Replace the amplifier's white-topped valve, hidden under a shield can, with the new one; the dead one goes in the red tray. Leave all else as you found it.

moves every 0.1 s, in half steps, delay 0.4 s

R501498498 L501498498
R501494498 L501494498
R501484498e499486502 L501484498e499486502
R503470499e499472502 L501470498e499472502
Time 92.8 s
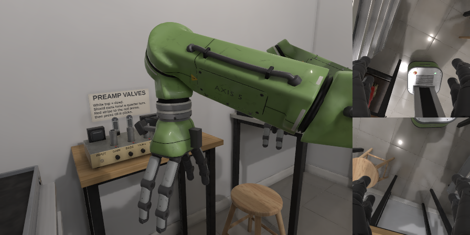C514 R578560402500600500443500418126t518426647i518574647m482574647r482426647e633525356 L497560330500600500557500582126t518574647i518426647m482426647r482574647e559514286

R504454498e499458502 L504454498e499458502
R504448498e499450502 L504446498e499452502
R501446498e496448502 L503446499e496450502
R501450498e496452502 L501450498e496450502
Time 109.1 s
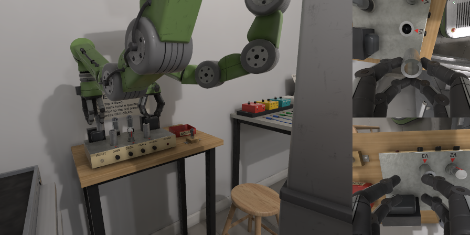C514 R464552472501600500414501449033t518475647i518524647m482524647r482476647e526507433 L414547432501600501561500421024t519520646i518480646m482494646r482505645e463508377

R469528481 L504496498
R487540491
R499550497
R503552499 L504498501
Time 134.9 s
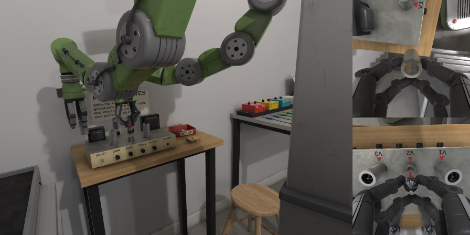C514 R443560462501600500415501448014t518485645i518514646m482505645r482496645e514506432 L406547426500600500559500419024t518520646i518480646m482494646r482505645e460508376

R503500499t500512495i500480491m500482491r500518490 Li502516494
Rt500513495 Li502516494
Li502516494
Li502516494
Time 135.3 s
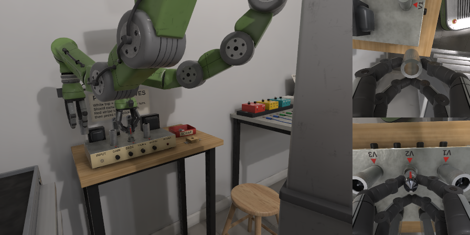C514 R443564462500600500415500448014t518484646i518514646m482506645r482496646e514508432 L406547426500600500559500419024t518520646i518480646m482494646r482505645e460508376

Li502516494
R504498501 Li502516494
Li502516494
Li502516494
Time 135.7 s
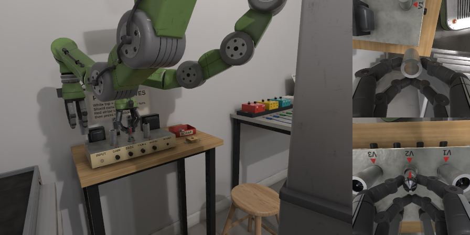C514 R443564462500600500415500448015t518483646i518514646m482506646r482496646e514508432 L406547426500600500559500419024t519520646i518480646m482494646r482505645e460508376

Li502516494
Li502516494
R504498498 Li502516494
Li502516494
R504502498 Li502516494
R504506498 Li502516494
R503510499 Li502516494
R503512499 Li502516494
R504514498 Li502516494
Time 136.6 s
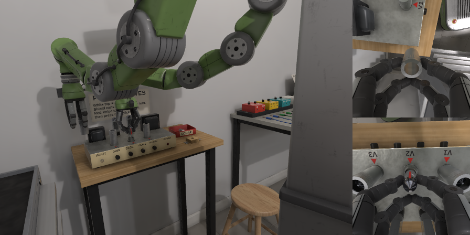C514 R443564462500600500415500448015t518483646i518514646m482506646r482496646e515508432 L406547426500600500559500419024t519520646i518480646m482494646r482505645e460508376

R506520499t500516493i500478490m500479488r500521488 Li502516494
R506524499t500519492i500475488m500475486r500525485 Li502516494
R506528499t500522490i500471485m500472482r500529482 Li502516494
R507528497t500524488i500467482m500468479r500532478 Li502516494
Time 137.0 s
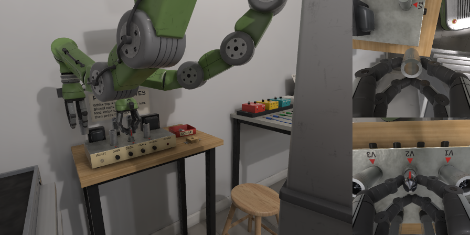C514 R443566462500600500415500448015t518483646i518514646m482506646r482496646e515508432 L406547426500600500559500419024t519520646i518480646m482494646r482505645e460508376

R506518499t500526486i500463477m500465475r500535474 Li502516494
R506512499t500529484i500460474m500462471r500538470 Li502516494
R503504499 Li502516494
R503496499 Li502516494
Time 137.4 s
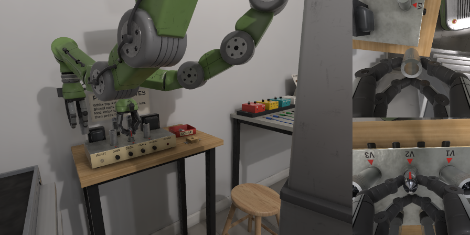C514 R443568462500600500415500448014t518484646i518514645m482506645r482496646e514509432 L407547426500600500559500419024t519520646i518480646m482494646r482505645e460508376

R503496499 Li502516494
Li502516494
Rt500526487i500463478m500466476r500535475 Li502516494
Rt500525488i500464479m500467477r500534476 Li502516494
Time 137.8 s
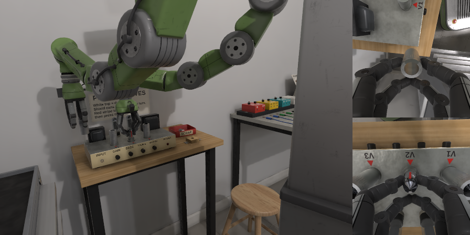C514 R443568462500600500415500448014t518484645i518514645m482505645r482496645e514509432 L406547426500600500559500419024t519520646i518480646m482494646r482505645e460508376

Rt500517493i500475488m500477487r500524486 Li502516494
Rt500506498i500491497m500491496r500509496 Li502516494
Rt500500499i500501500m500501500r500499500 Li502516494
Rt500499500 Li502516494
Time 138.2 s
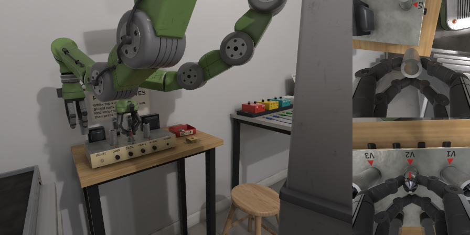C514 R443568462500600500415500448014t518484645i518514646m482505645r482496645e515509432 L406547426500600500559500419024t519520646i518480646m482494646r482505645e460508376

Rt500499499i500501499m500501499r500499499 Li502516494
Rt500498499i500501499m500501499r500499499 Li502516494
Rt500495500i500505500m500507500r500493500 Li502516494
Rt500492501i500509501m500514501r500485501 Li502516494
Rt500494501i500507501m500513501r500485501 Li502516494
Rt500498501i500503501m500509501 Li502516494
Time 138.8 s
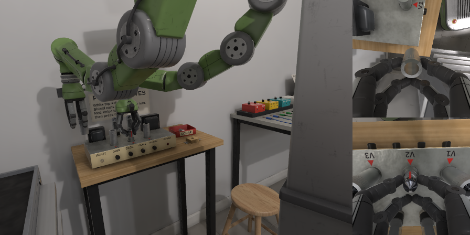C514 R443568462500600500415500448020t518481645i518517646m482508645r482493646e515509432 L406547426500600500559500419024t519520646i518480646m482494646r482505645e460508376

R503496499t500502500m500505500 Li502516494
R503484499 Li502516494
R503468499r500499500 Li502516494
R506446499r500499500 Li502516494
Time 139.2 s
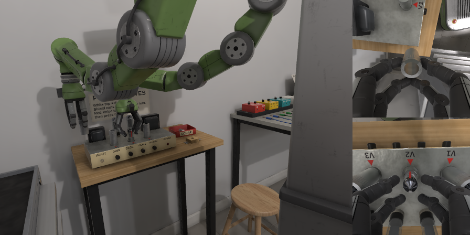C514 R443568462500600500415500448034t518474646i518524647m482521646r482479646e515509432 L406547426500600500559500419024t519520646i518480646m482494646r482505645e460508376

R512432501 L506498499i502516494
R532434510 L518498510i502516494
R554448520 L535496524i502516494
R580468531 L557496544i502516494
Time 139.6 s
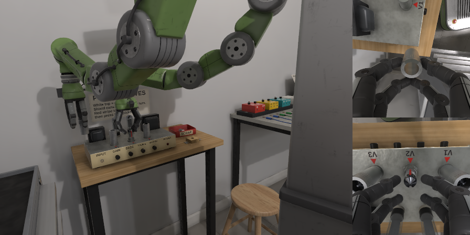C514 R443562462500600500415500448031t518476646i518523647m482524646r482477647e515508432 L406547426500600500559500419024t519520646i518480646m482494646r482505645e460508376

R600484538 L576496562i502516494
R611494540 L586496569i502516494
R611496543 L587496570i502516494
R611496543 L584498568i502516494
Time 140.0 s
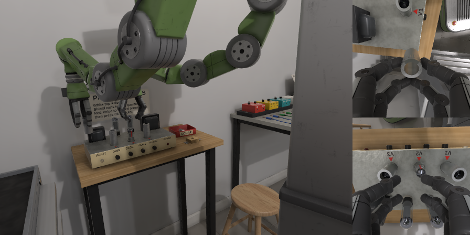C514 R453551466499600500415500448031t518476646i518523647m482524646r482477647e521507433 L412547431500600500559500419024t519520646i518480646m482494646r482505645e463508378

R608496541 L580498563i502516494
R605496539 L570502551i502516494
R597496536499502497500 L554506538i503516494
R575498525 L537518521i503516494
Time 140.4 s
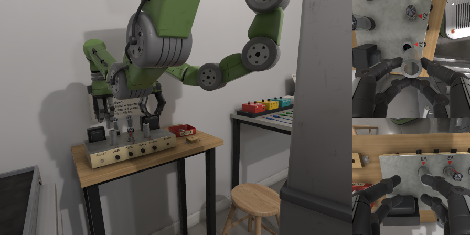C514 R473550473499600500415499448031t518476646i518523647m482524646r482477647e533510432 L428547444500600500559500419024t519520646i518480646m482494646r482505645e469508383

R549498517 L520530509i503516494
R524498507 L509542501i503516494
R509500501 L499548497i503516494
L498544496i503516494
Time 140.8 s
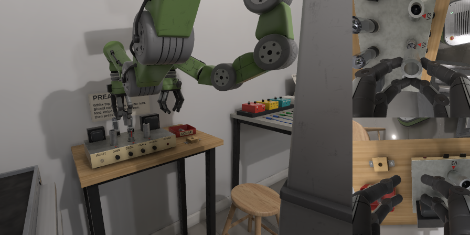C514 R495549482499600500414499449031t518476646i518523647m482524646r482477647e547511431 L442549455500600499559500419024t519520646i518480646m482494646r482505645e476508389

L499530497502500501500i503516494
L502514497i503516494
Li503516494
Re503474495 Li503516494e499502502
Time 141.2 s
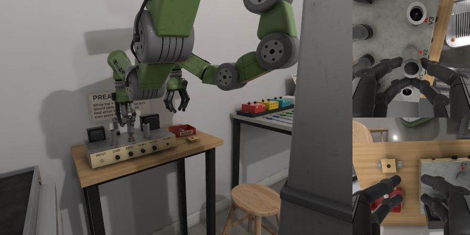C514 R498549483500600500414500449031t518476646i518523647m482524646r482477647e549511431 L442559456500600499559499419024t519520646i518480646m482494646r482505645e477511388

Li503516494
Li503516494
Li503516494
Li503516494
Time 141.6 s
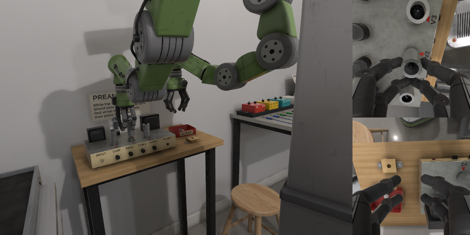C514 R498549483500600500414500449031t518476646i518523647m482524646r482477647e549509430 L443561456500600500559500419024t519520646i518480646m482494646r482505645e477512388

L499498497i503516494
R501498496 L498498496i503516494
R499498494 L496498495i503516494
Li503516494
Li503516494
Li503516494
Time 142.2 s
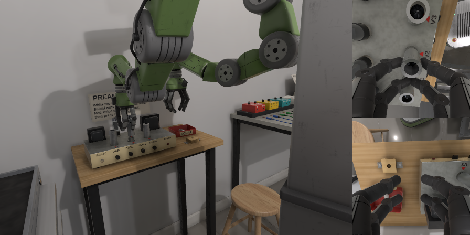C514 R498549483500600500414500449031t518476646i518523647m482524646r482477647e549508430 L442561456500600500559500419024t519520646i518480646m482494646r482505645e477512388

Li503516494
Li503516494
L502500497i503516494
L502504497i503516494
L502510497i503516494
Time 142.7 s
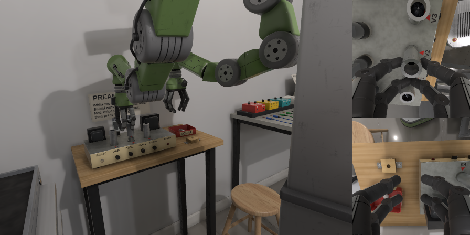C514 R497549483500600500414500449031t518476646i518523647m482524646r482477647e549508430 L442561455500600500559500419024t519520646i518480646m482494646r482505645e477512388

L501514498i503516494
L499516497i503516494
L499514497i503516494
L501512496i503516494
L502506497i503516494
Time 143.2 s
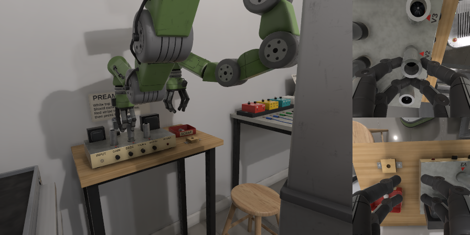C514 R497549483500600500414500449031t518476646i518523647m482524646r482477647e549508430 L442563456500600500559500419024t519520646i518480646m482494646r482505645e477513388

Li503516494
Li503516494
L499502497i503516494
Li503516494
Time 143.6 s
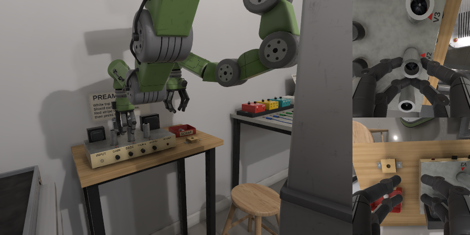C514 R497549483500600500414500449031t518476646i518523647m482524646r482477647e549508430 L442565456500600500559500419024t519520646i518480646m482494646r482505645e477513387

Li503516495
L501502498500512500500t499483493i503523491m500521488r500480488
L499502502500534500500t499482493i503525490m500523487r500478487
L497502505500558500500t500482493i503526489r500477487
L495500507502580501500i503526489m500523487
L498500510502592501500i503525489
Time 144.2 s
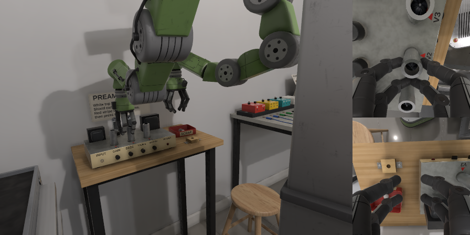C514 R498549483500600500414500449031t518476646i518523647m482524646r482477647e549508430 L442565456500600500559500419024t519520646i518480646m482494646r482505645e477513387

L499500512500596500500i503526489
L502500511499598502500i503526489
L505500511502598501500i503526489
L506500509502592501500i503526489
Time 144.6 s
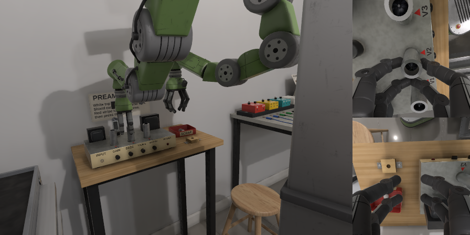C514 R497549483500600500414500449031t518476646i518523647m482524646r482477647e549508430 L441565457500600501525501403023t518520646i518481646m482494645r482504645e477512388

L507500507500582500500i503526489
L508498506500572500500i503526489
L507498505502560501500i503526489
L504498501502546501500i503526489
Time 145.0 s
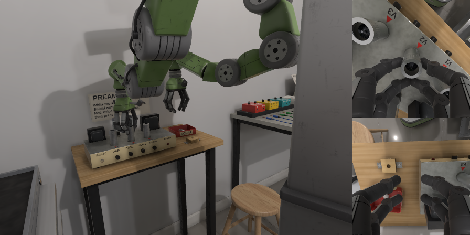C514 R497549483500600500414500449031t518476646i518523647m482524646r482477647e549508430 L442566460501600501449501414023t518519646i518481646m482494645r482504645e476509391

L503498499500530500500i503526489
L501498498500516500500i503526489
Li503526489
Li503526489
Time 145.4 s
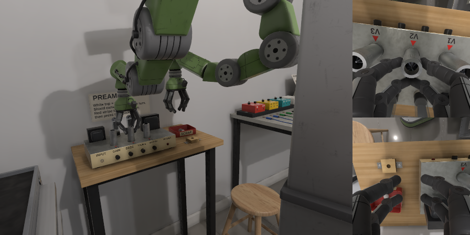C514 R497549483500600500414500449031t518476646i518523647m482524646r482477647e549508430 L443566462501600500417501444023t519520646i518481646m482494645r482504645e477508392

Li503526489
Li503526489
Lt499491497i502514495m500512494r500488494
Lt500501500i500501500m500501500r500499500
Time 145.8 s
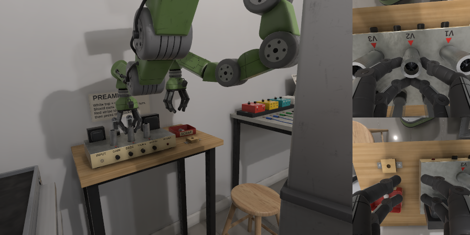C514 R497549483500600500414500449031t518476646i518523647m482524646r482477647e549508430 L444566462501600500410501456023t519519646i518480646m482494645r482504645e477508392

Li500499500m500499500r500501500
Lt500502500i500499500m500499500r500501500
L502500497500502500500t500502500i500499500m500498500r500502500
Lt500503500i500498500m500498500
Lt500508500i500492500m500487500r500513500
Lt499508500i500491499m500482500r500520500
Lt499505500i500495499
